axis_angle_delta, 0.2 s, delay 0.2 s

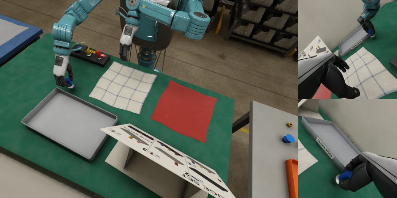R 711 -161 64, 0 0 -100, 99 10 0, 22, tips 15 27 125, 21 64 126, 4 63 126. L 481 40 145, 0 0 -100, -99 -15 0, 63, tips 15 -8 124, 21 -85 126, 4 -85 125. Base. Camera 1034 327 686, -53 -12 -84, -36 93 9

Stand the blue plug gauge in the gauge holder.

right position: 0.0 0.0 -0.1; rotation: 0.30 -0.77 -0.57 0.2; gripper: 0.0; thumb: 0.2 1.9 -0.5; index: -0.1 -1.4 -0.4; middle: 0.0 -0.8 -0.3
left position: 0.0 0.0 0.0; rotation: 0.71 0.00 -0.70 0.1; gripper: 6.3; thumb: 0.0 0.0 0.0; index: 0.0 0.0 0.0; middle: 0.0 0.0 0.0
base: 0.0 0.0 0.0
